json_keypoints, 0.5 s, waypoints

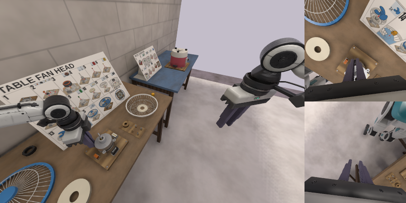R 379 -300 229, 0 0 -100, -17 98 0, 28. L 386 285 78, 0 0 -100, 97 25 0, 8. Base. Camera 151 -4 567, 73 -3 -68, -4 -100 0
{"right": {"points": [378.4, -300.7, 348.6, 382.7, -324.3, 228.6, 374.4, -276.7, 228.6]}, "left": {"points": [385.5, 285.0, 197.7, 399.4, 288.2, 77.7, 372.5, 281.2, 77.6]}, "base": [0.0, 0.0, 0.000]}

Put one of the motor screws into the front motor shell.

{"right": {"points": [379.6, -300.0, 348.8, 383.8, -323.7, 228.8, 375.4, -276.2, 228.8]}, "left": {"points": [384.2, 285.8, 195.9, 394.2, 288.5, 75.9, 374.4, 283.3, 75.9]}}
